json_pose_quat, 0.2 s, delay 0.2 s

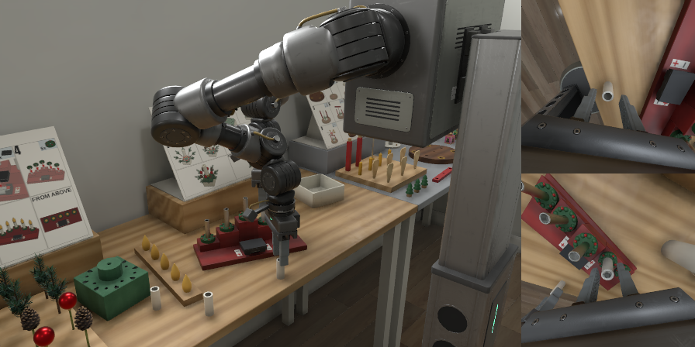R 426 91 900, 0 0 -100, 52 -86 0, 32. L 275 203 844, 0 0 -100, 85 -53 0, 42. Base. Camera -339 942 1432, 63 -69 -36, -74 -67 -2
{"right": {"position": [0.426, 0.091, 0.900], "rotation": [0.001, 0.963, 0.268, -0.001], "gripper": 0.032}, "left": {"position": [0.275, 0.203, 0.844], "rotation": [0.002, -0.874, -0.487, 0.000], "gripper": 0.042}, "base": [0.000, 0.000, 0.000]}

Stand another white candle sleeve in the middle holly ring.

{"right": {"position": [0.443, 0.061, 0.974], "rotation": [0.001, 0.957, 0.289, -0.001], "gripper": 0.045}, "left": {"position": [0.274, 0.203, 0.820], "rotation": [0.000, -0.874, -0.487, -0.001], "gripper": 0.004}}
